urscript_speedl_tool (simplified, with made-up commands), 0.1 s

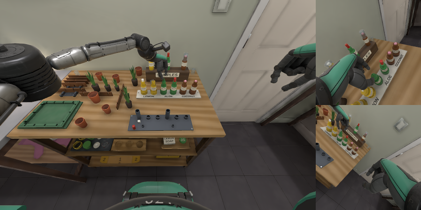R 370 192 259, 0 100 0, -18 0 98, 10, tips 15 29 125, 15 65 125, 6 43 74, -10 40 66, -21 39 59. L 33 329 511, 19 98 -10, -50 1 -87, 16, tips 15 -25 124, 15 -69 126, 6 -43 74, -10 -40 66, -21 -39 59. Base. Head 0 42. Camera 464, 0 75 66, 100 0 0

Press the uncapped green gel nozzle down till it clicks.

right: speedl(in_tool([0.000, 0.000, 0.000, 0.00, 0.00, 0.00]), a=5)
right: rq_move(228)
right: set_thumb([0.000, 0.000, 0.000])
right: set_index([0.000, 0.000, 0.000])
right: set_middle([0.000, 0.000, 0.000])
right: set_ring([0.000, 0.000, 0.000])
right: set_little([0.000, 0.000, 0.000])
left: speedl(in_tool([-0.007, -0.003, 0.089, 0.05, -0.60, 0.01]), a=5)
left: rq_move(212)
left: set_thumb([0.000, 0.000, 0.000])
left: set_index([0.000, 0.000, 0.000])
left: set_middle([0.000, 0.000, 0.000])
left: set_ring([0.000, 0.000, 0.000])
left: set_little([0.000, 0.000, 0.000])
set_base([0.000, 0.000, 0.00])
set_head([0.00, 0.00])
